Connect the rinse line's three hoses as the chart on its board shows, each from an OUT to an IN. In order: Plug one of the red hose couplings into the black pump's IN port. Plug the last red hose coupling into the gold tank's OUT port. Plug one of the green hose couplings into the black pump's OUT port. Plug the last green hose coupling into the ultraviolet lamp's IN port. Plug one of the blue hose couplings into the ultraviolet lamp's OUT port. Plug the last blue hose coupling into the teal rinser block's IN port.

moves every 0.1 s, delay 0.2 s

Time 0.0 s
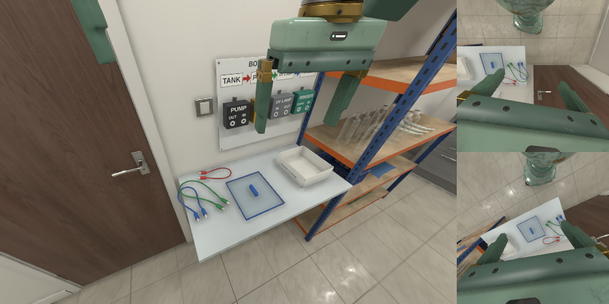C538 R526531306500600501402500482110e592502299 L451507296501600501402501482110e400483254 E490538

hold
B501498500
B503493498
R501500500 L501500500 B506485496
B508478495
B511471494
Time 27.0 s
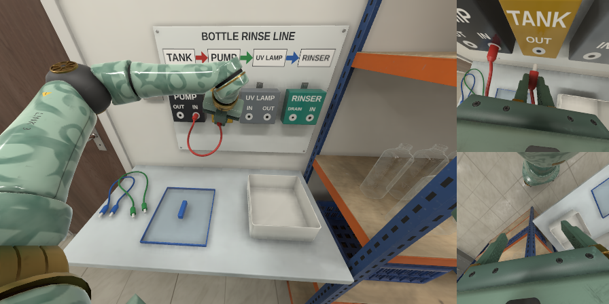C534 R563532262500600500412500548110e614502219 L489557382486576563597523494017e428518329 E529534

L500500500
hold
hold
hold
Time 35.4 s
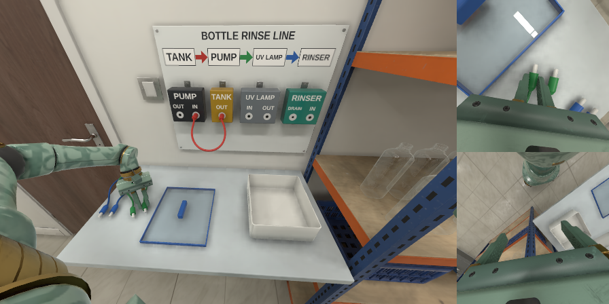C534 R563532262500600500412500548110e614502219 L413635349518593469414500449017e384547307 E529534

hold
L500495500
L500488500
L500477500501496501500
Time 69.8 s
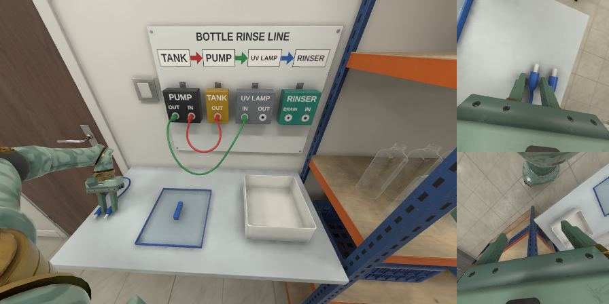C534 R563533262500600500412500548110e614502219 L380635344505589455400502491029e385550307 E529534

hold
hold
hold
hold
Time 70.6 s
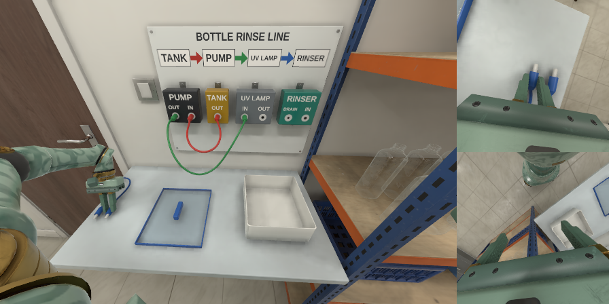C534 R563533262500600500412500548110e614502219 L380635344505589455400501491017e385550307 E529534

L498489499
L493481495501504498500
L485475490503508495500
L475473483505514492500
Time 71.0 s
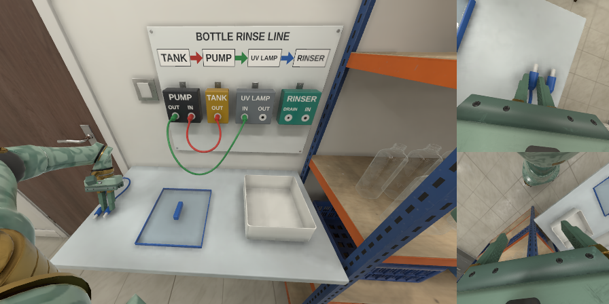C534 R563533262500600500412500548110e614502219 L380632344505589455400501492017e384549306 E529534

L469472477506519490500
L473468475506523489500
L481461476507525488500
L496455479507526488500
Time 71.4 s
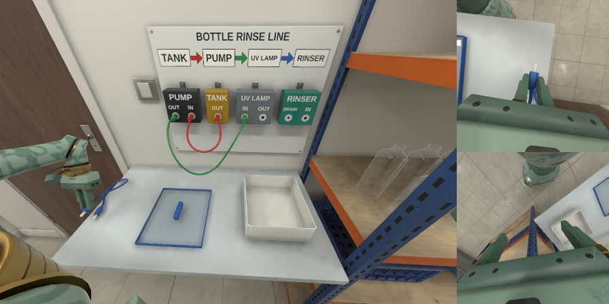C534 R563533262500600500412500548110e614502219 L369620336507592462402514516017e374547292 E529534

L511452482507527488500
L524452486506528488500
L534455490506528488500
L541458493507528488500e498493487
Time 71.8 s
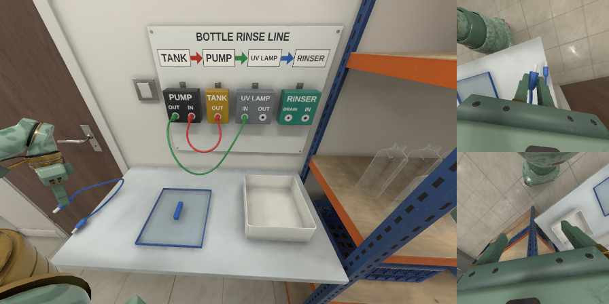C534 R563533262500600500412500548110e614502219 L369601328509595470420525554017e368543274 E529534

L546461494507527489500
L549465496507526489500
L551468499508526490500
L554470501509526491500
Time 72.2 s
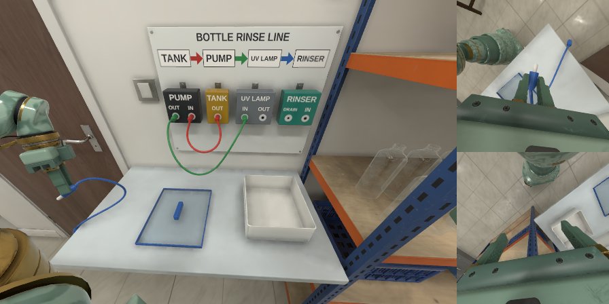C534 R563533262500600500412500548110e614502219 L387583325512596476453527584017e367539268 E529534

L555472502509525492500
L556474503509524492500e506508528
L558476504510525493500
L559478506511524495500
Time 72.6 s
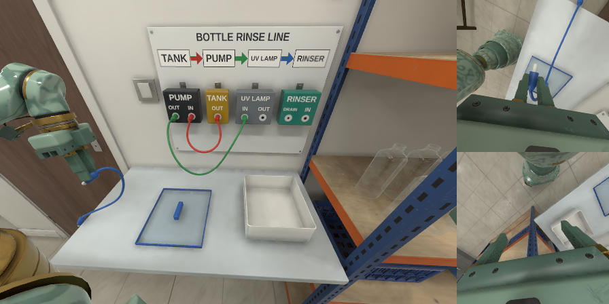C534 R563533262500600500412500548110e614502219 L410570326516597484491517598017e368538273 E529534

L558480508511523496500
L559482509512522496500
L559484511512522497500
L560485513512521499500
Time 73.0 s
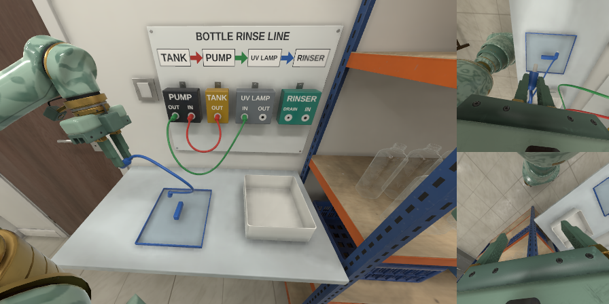C534 R563532262500600500412500548110e614502219 L435561329518598495526501596017e374540290 E529534

L561486514513521500500e541493549
L561488515513521500500e545490544
L559489516513520501500e547488538
L558492519513520503500
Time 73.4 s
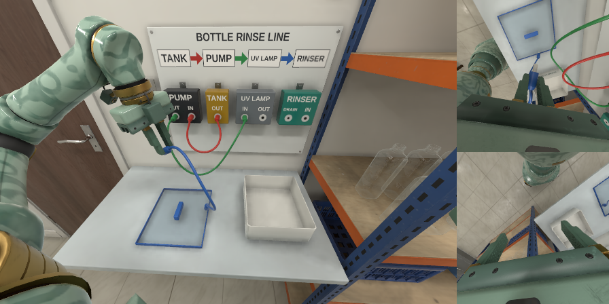C534 R563533262500600500412500548110e614503219 L461555335518598507555484582017e389540312 E529534

L558493522513519503500
L557495523513519504500
L556497525512519505500
L555499528512519505500
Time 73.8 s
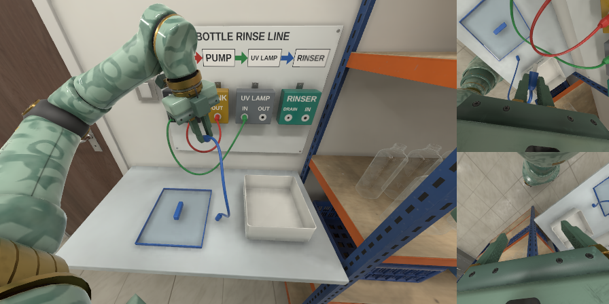C534 R563533262500600500412500548110e614502219 L485551344517596520577474558017e410533326 E529534

L554502530512518505500
L551505533512518506500
L547507536511518506500
L542509538510517506500
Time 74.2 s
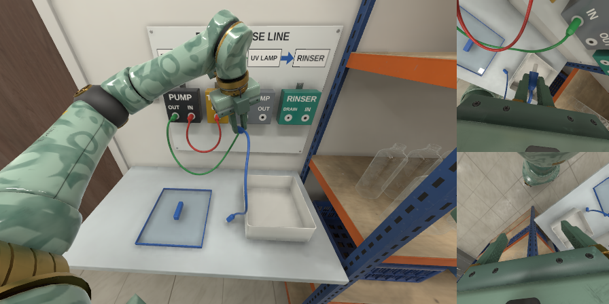C534 R563533262500600500412500548110e614502219 L506551355516594531590474534017e431528332 E529534

L536511538510516506500
L528512534508514505500
L520510526506510504500
L512506516504506502500
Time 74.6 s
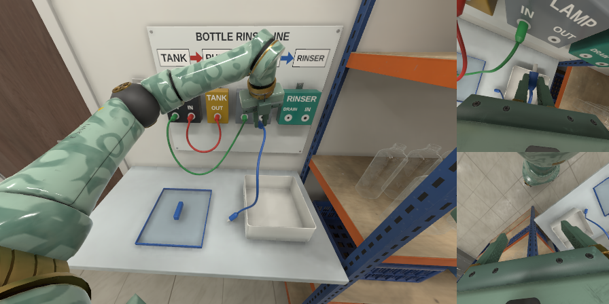C534 R563533262500600500412500548110e614502219 L525555373515590541598482504017e449527333 E529534

L505503507502503501500
L501502503
hold
hold
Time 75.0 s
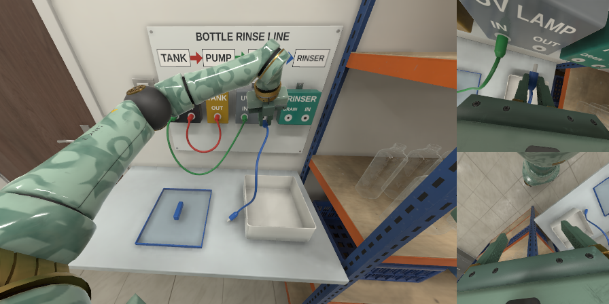C534 R563533262500600501412500548110e614502219 L529557379516588544599485495017e455529333 E529534

hold
hold
L501500506
L501500514501500500500
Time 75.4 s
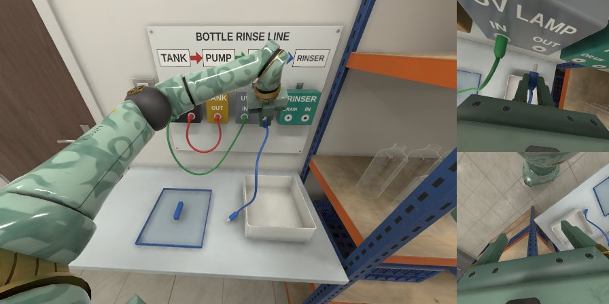C534 R563533262500600500412500548110e614502219 L529557379516588544599485495017e455529333 E529534

L501500517
L501500516
L501499513
L500499511
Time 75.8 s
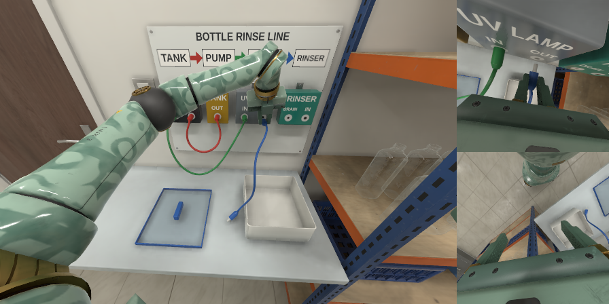C534 R563533262500600500412500548110e614502219 L530558385515588544599485495017e457529333 E529534

L500499512
L501501515502500499500
L502502516
L501502517503500500500
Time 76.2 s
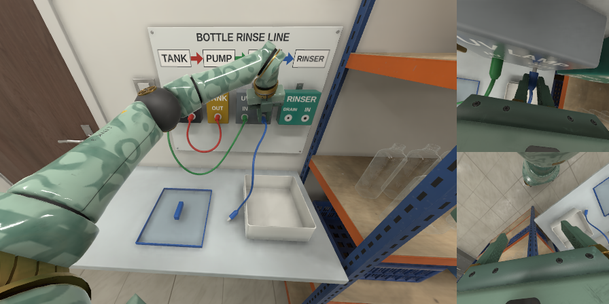C534 R563532262500600501412500548110e614502219 L530557390515588544599485495017e461529333 E529534

L501503518
L502503518
hold
L501502514
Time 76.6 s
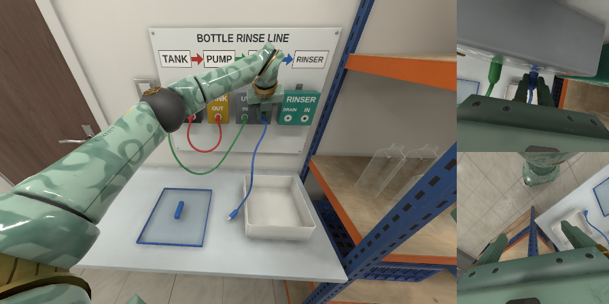C534 R563532262500600501412500548110e614502220 L530558393515589544599485496017e464529333 E529534

L500502506503501499500
L500501500502501499500
L500501498
hold
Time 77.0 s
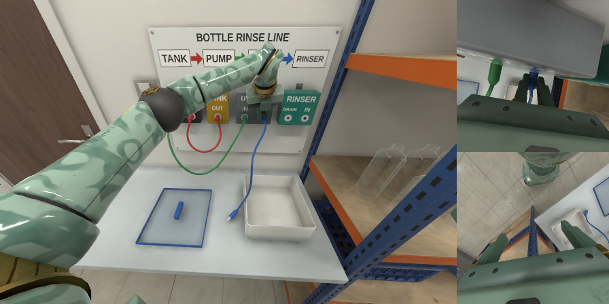C534 R563533262500600501412500548110e614502219 L530557392516588544599485495017e462529332 E529534

L501501498500500500500
hold
hold
L500501497500500500512
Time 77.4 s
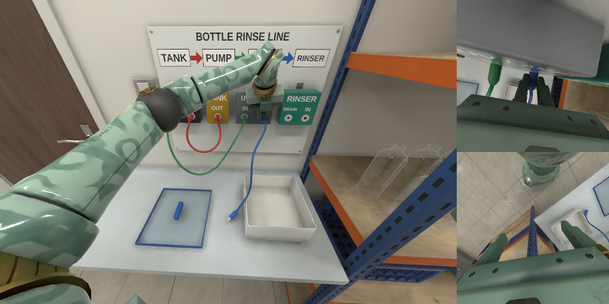C534 R563533262500600500412500548110e614502219 L530557391516588545599485495017e461529332 E529534

hold
L500500498
hold
L500499499
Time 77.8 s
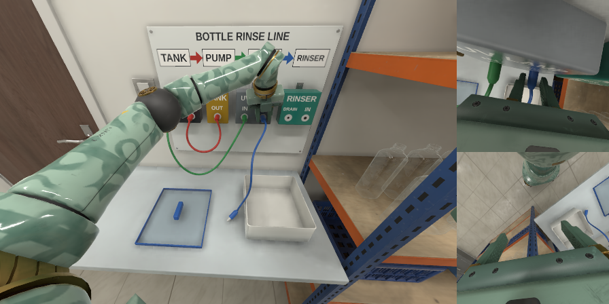C534 R563533262500600500412500548110e614502219 L530558391516588545599485495029e461529332 E529534

L499496495
L498493490
L496488484500503502500
L495485479500507504500
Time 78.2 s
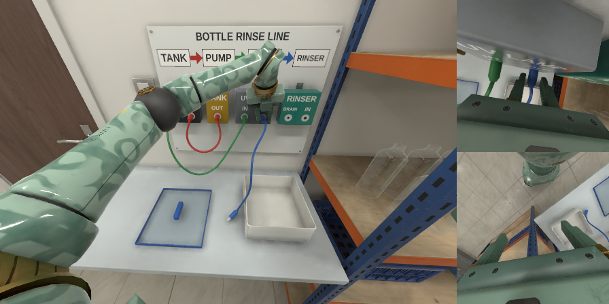C534 R563533262500600500412500548110e614502219 L530557389516588545599485495029e460529332 E529534

L493485476501513507500
L492488475501520510500
L491493476502525512500
L490497477503527513500e485494500
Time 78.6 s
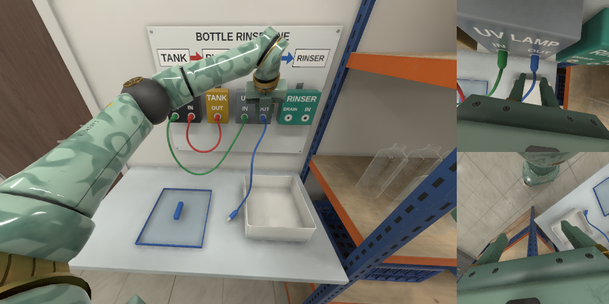C534 R563533262500600500412500548110e614502219 L528551381516588544598493480029e456525332 E529534

L489501478503527513500e484496500
L488504478503527513500e482498500
L488507478504527512500
L489510480504527512500
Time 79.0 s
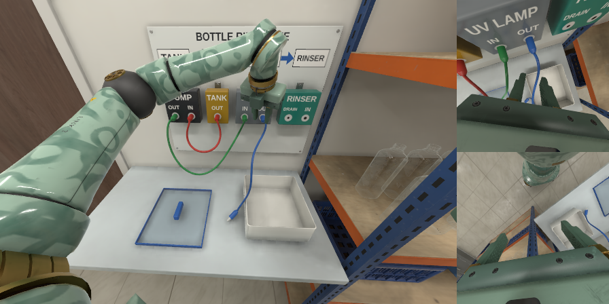C534 R563533262500600500412500548110e614502219 L524550372516589542585510448029e449522332 E529534

L489512481504527512500
L489514482505527512500
L489516483505528511500
L489516484504527511500
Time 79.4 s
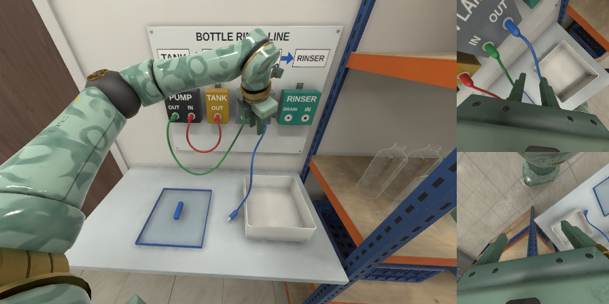C534 R563533262500600500412500548110e614502219 L519555362516589542548530417029e441521332 E529534

L489518485504527512500
L490519486504528512500
L490520486504527512500
L490520486504528513500
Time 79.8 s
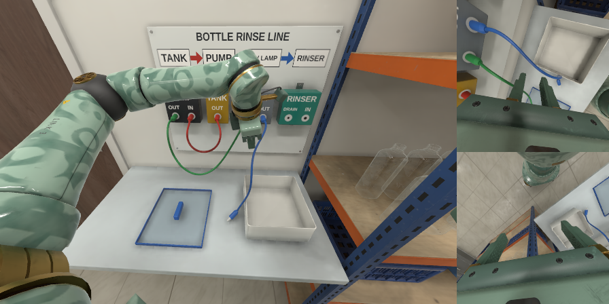C534 R563533262500600500412500548110e614502219 L514563355518589541504541409029e434523332 E529534

L490521487503528513500
L490521488502527513500
L490522488501528513500
L491523488500529512500
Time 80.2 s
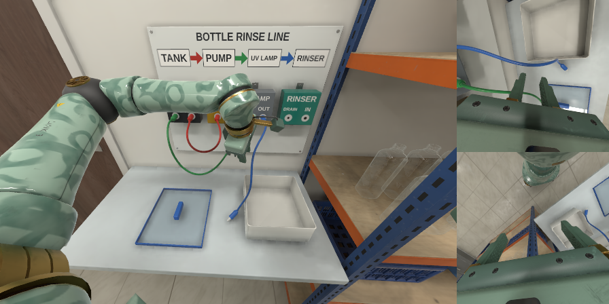C534 R563533262500600500412500548110e614502219 L510572349517590539459543419029e429524331 E529534

L492523489499528512500
L492523489499528512500
L492523490498529511500
L492524490498530511500
